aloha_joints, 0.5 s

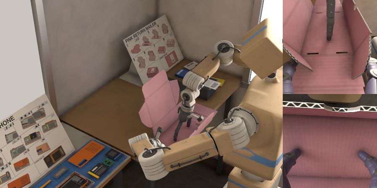R joints 95 -10 -115 77 -65 2 86, 396 -22 817, 11 1 -99, -3 100 0, 110, tips 0 -64 146, 0 63 146. L joints 66 49 -90 94 -34 24 135, 391 134 843, 2 -82 -57, -100 -3 0, 120, tips 0 69 148, 0 -68 149. Torso joints 480. Base. Camera -374 1376 2135, 48 -67 -57, -81 -59 0
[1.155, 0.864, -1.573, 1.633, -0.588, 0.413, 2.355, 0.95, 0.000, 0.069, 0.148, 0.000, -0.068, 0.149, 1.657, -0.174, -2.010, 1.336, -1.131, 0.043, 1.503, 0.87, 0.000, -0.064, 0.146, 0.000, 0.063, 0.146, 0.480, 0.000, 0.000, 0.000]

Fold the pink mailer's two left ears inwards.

[1.178, 0.825, -1.561, 1.611, -0.608, 0.411, 2.378, 0.25, 0.000, 0.029, 0.145, 0.000, -0.016, 0.144, 1.639, -0.180, -2.025, 1.326, -1.123, 0.036, 1.495, 0.76, 0.000, -0.055, 0.147, 0.000, 0.048, 0.149, 0.480, 0.000, 0.000, 0.000]
